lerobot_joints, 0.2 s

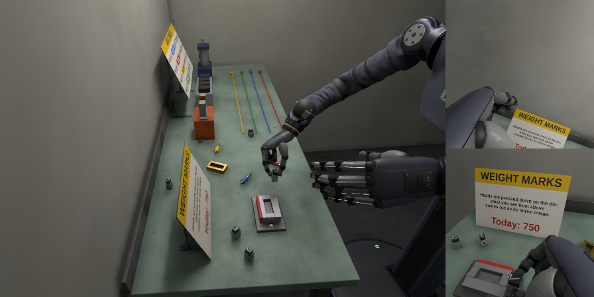R joints 21 40 -36 111 31 -54 68, 544 -134 112, 11 56 -82, 98 -19 0, 5, tips 16 33 124, 16 61 125, 7 45 63, -10 43 56, -22 42 51. L joints 27 23 3 126 51 -76 62, 541 156 389, 28 -85 -44, -96 -26 -12, 96, tips 15 12 123, 21 -106 124, 4 -106 125, -13 -107 122, -28 -104 102. Torso joints 800. Base. Camera 809 491 714, -13 -79 -60, -98 19 -4
{"right_j1.pos": 21.5, "right_j2.pos": 40.4, "right_j3.pos": -36.2, "right_j4.pos": 111.3, "right_j5.pos": 31.2, "right_j6.pos": -54.5, "right_j7.pos": 68.3, "right_grip.pos": 6, "right_thumb_x.pos": 15.6, "right_thumb_y.pos": 32.7, "right_thumb_z.pos": 124.2, "right_index_x.pos": 15.5, "right_index_y.pos": 61.0, "right_index_z.pos": 124.7, "right_middle_x.pos": 6.7, "right_middle_y.pos": 45.0, "right_middle_z.pos": 62.9, "right_ring_x.pos": -10.1, "right_ring_y.pos": 42.5, "right_ring_z.pos": 56.1, "right_little_x.pos": -22.0, "right_little_y.pos": 42.1, "right_little_z.pos": 50.7, "left_j1.pos": 26.6, "left_j2.pos": 23.0, "left_j3.pos": 3.1, "left_j4.pos": 126.5, "left_j5.pos": 50.8, "left_j6.pos": -76.2, "left_j7.pos": 62.2, "left_grip.pos": 100, "left_thumb_x.pos": 15.0, "left_thumb_y.pos": 12.0, "left_thumb_z.pos": 123.1, "left_index_x.pos": 21.1, "left_index_y.pos": -105.6, "left_index_z.pos": 124.2, "left_middle_x.pos": 4.0, "left_middle_y.pos": -106.2, "left_middle_z.pos": 125.3, "left_ring_x.pos": -12.6, "left_ring_y.pos": -106.9, "left_ring_z.pos": 121.5, "left_little_x.pos": -28.1, "left_little_y.pos": -104.4, "left_little_z.pos": 102.2, "t1.pos": 800.2, "forward.pos": 0.0, "left.pos": 0.0, "turn_left.pos": 0.0}

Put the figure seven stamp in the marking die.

{"right_j1.pos": 19.1, "right_j2.pos": 34.7, "right_j3.pos": -34.7, "right_j4.pos": 113.9, "right_j5.pos": 18.1, "right_j6.pos": -62.6, "right_j7.pos": 78.8, "right_grip.pos": 0, "right_thumb_x.pos": 17.0, "right_thumb_y.pos": 42.4, "right_thumb_z.pos": 121.6, "right_index_x.pos": 16.8, "right_index_y.pos": 51.7, "right_index_z.pos": 121.8, "right_middle_x.pos": 6.6, "right_middle_y.pos": 44.5, "right_middle_z.pos": 63.2, "right_ring_x.pos": -10.6, "right_ring_y.pos": 42.1, "right_ring_z.pos": 56.1, "right_little_x.pos": -21.6, "right_little_y.pos": 42.1, "right_little_z.pos": 50.6, "left_j1.pos": 26.5, "left_j2.pos": 23.0, "left_j3.pos": 3.2, "left_j4.pos": 126.5, "left_j5.pos": 50.8, "left_j6.pos": -76.2, "left_j7.pos": 62.2, "left_grip.pos": 100, "left_thumb_x.pos": 15.0, "left_thumb_y.pos": 12.0, "left_thumb_z.pos": 123.1, "left_index_x.pos": 21.1, "left_index_y.pos": -105.6, "left_index_z.pos": 124.2, "left_middle_x.pos": 4.0, "left_middle_y.pos": -106.2, "left_middle_z.pos": 125.3, "left_ring_x.pos": -12.6, "left_ring_y.pos": -106.9, "left_ring_z.pos": 121.5, "left_little_x.pos": -28.1, "left_little_y.pos": -104.4, "left_little_z.pos": 102.2, "t1.pos": 800.2, "forward.pos": 0.0, "left.pos": 0.0, "turn_left.pos": 0.0}
